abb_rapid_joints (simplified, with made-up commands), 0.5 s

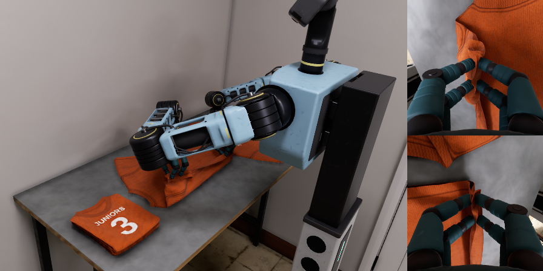R joints 67 39 -91 97 -91 89 58, 370 -140 49, -37 0 -93, -93 -1 37, 0, tips 18 -9 128, 19 6 128, -19 9 129, -19 -8 128. L joints 60 38 -78 100 -102 102 51, 387 158 75, -30 12 -95, 94 -16 -31, 0, tips 19 10 128, 19 -7 128, -19 -8 129, -19 8 128. Torso joints 731. Base. Camera -272 936 747, 52 -73 -45, -79 -61 8
T_ROB_R: MoveAbsJ [67.0,38.5,-90.6,97.4,-91.2,88.9,58.5], v10, fine, tool0;
T_ROB_R: g_MoveTo 0.0;
T_ROB_R: Set_thumb [18.4,-9.1,128.2];
T_ROB_R: Set_index [18.6,6.4,128.2];
T_ROB_R: Set_middle [-18.6,8.6,128.7];
T_ROB_R: Set_ring [-18.6,-7.8,128.4];
T_ROB_L: MoveAbsJ [60.3,37.6,-77.6,99.8,-102.5,102.4,50.7], v10, fine, tool0;
T_ROB_L: g_MoveTo 0.2;
T_ROB_L: Set_thumb [19.1,9.8,128.4];
T_ROB_L: Set_index [18.6,-6.6,128.1];
T_ROB_L: Set_middle [-18.6,-8.2,128.5];
T_ROB_L: Set_ring [-18.6,7.7,128.4];
Set_torso [730.6];
Set_base [0.0,0.0,0.0];

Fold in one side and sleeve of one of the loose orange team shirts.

T_ROB_R: MoveAbsJ [66.3,33.0,-90.3,85.2,-86.6,92.7,52.0], v100, fine, tool0;
T_ROB_R: Set_thumb [18.5,12.2,115.7];
T_ROB_R: Set_index [18.6,-26.3,103.9];
T_ROB_R: Set_middle [-18.6,-26.0,103.0];
T_ROB_R: Set_ring [-18.6,25.4,103.9];
T_ROB_L: MoveAbsJ [63.1,27.1,-81.1,79.9,-102.8,104.6,29.6], v200, fine, tool0;
T_ROB_L: g_MoveTo 0.0;
T_ROB_L: Set_thumb [18.5,-13.0,115.1];
T_ROB_L: Set_index [18.6,26.4,103.6];
T_ROB_L: Set_middle [-18.6,25.9,102.5];
T_ROB_L: Set_ring [-18.6,-25.9,103.5];
